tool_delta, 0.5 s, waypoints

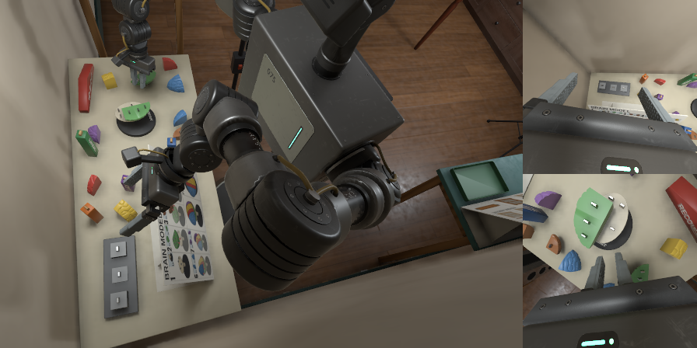R -251 989 752, -6 97 -22, -93 3 36, 20. L -133 623 180, -62 71 -34, -16 31 94, 110. Base. Camera 1955, 19 90 39, 98 -21 0

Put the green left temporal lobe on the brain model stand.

R451520494469497563500 L500500500 B500500500
